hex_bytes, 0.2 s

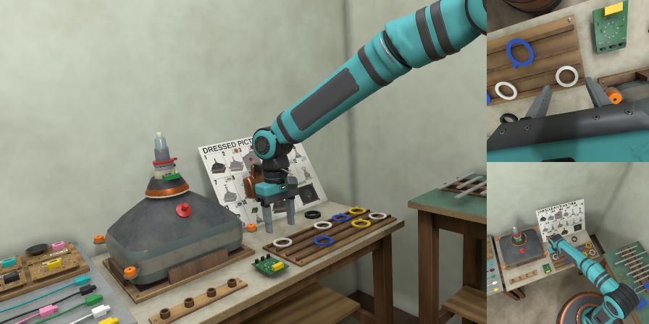R 61 369 931, 0 100 0, -83 0 -56, 65. Camera 433, -2 20 98, 99 10 0

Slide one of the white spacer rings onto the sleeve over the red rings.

8017F98708008017F5692
